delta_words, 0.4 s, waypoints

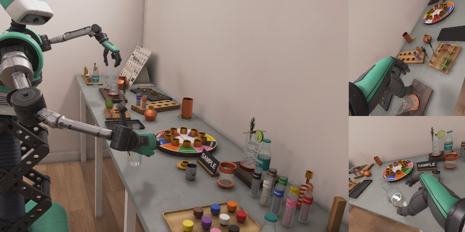R -91 457 1079, -29 57 77, 93 -1 36, 74, tips 15 2 124, 24 91 126, 7 91 126, -10 40 66, -21 39 59. L -350 322 1942, 0 100 -1, -97 0 24, 40, tips 15 -19 124, 24 -75 125, 6 -75 125, -10 -40 66, -21 -39 60. Base. Camera 568, 2 30 95, 100 -7 0

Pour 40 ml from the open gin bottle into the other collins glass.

R left 14 down 29 away 39 tipaway 0t500500500i500500500m500500500r500500500l500500499 L right 0 close 1t500501500i500500500m500500500l501500499 B500500500
